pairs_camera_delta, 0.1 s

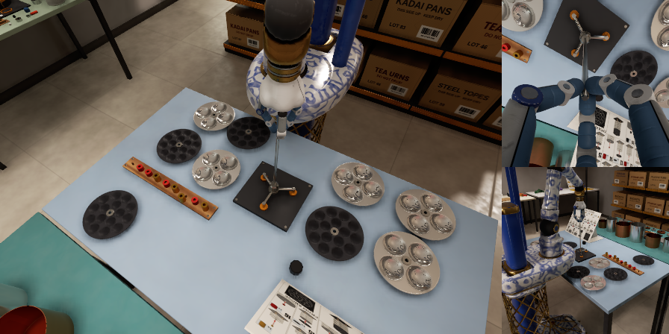R 63 -84 591, 3 57 82, 86 41 -32, 3, tips 0 -10 145, 10 3 145, -5 6 144. Base. Camera 1515, -3 -58 -82

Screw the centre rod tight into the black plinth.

position x=+1 y=+0 z=+0 rotation rx=+0.8 ry=+15.9 rz=+22.4 grip=-3 thumb thumb_x=+0 thumb_y=+9 thumb_z=-4 index index_x=-12 index_y=-3 index_z=-6 middle middle_x=+6 middle_y=-8 middle_z=-5 | base forward=+0 left=+0 turn_left=+0.0
